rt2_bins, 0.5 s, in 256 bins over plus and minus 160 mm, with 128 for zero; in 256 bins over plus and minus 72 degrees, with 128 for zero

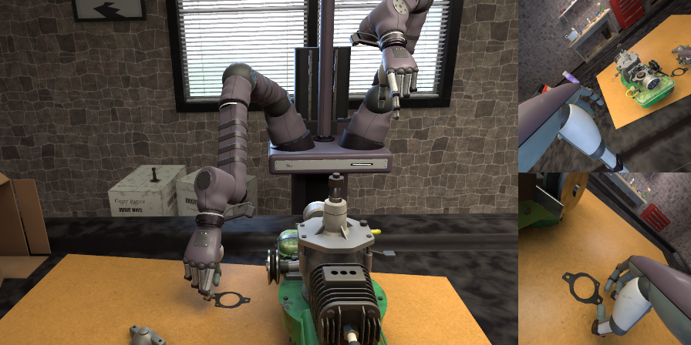R 785 -347 774, 0 0 -100, 99 -13 0, 13, tips 15 21 122, 16 63 122, 7 35 80, -9 32 70, -22 32 63. L 559 80 1146, 0 0 -100, -100 0 0, 82, tips 15 25 137, 15 -109 141, 7 -35 80, -9 -32 70, -22 -32 63. Camera 1528 -204 1316, -95 -4 -32, -3 100 -3

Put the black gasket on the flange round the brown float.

0 128 128 120 129 128 128 226 128 128 128 128 128 128 128 128 128 128 128 128 128 128 128 128 128 128 128 128 128 71 128 128 128 128 128 128 128 128 128 128 128 128 128 128 128
